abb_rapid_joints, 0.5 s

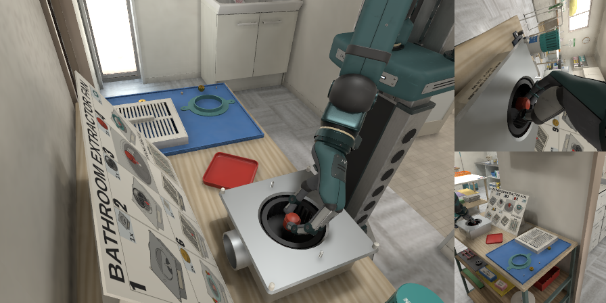R joints -34 42 111 -20 -48, 564 321 81, 51 -20 -84, 33 94 -2, 21, tips 14 28 124, 21 65 125, 4 64 124. Torso joints 713. Base. Camera 837 544 496, -38 -67 -64, -89 45 5
MoveAbsJ [-33.9,41.8,111.2,-20.3,-48.3], vmax, fine, tool0;
g_MoveTo 21.4;
Set_thumb [13.5,28.1,124.0];
Set_index [21.1,65.0,125.5];
Set_middle [4.2,64.0,124.4];
Set_torso [713.2];
Set_base [0.0,0.0,0.0];

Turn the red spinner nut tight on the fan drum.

MoveAbsJ [-30.3,42.3,105.5,-6.3,11.3], vmax, fine, tool0;
g_MoveTo 4.9;
Set_thumb [17.7,41.7,120.8];
Set_index [21.0,54.9,123.2];
Set_middle [4.2,62.5,124.1];
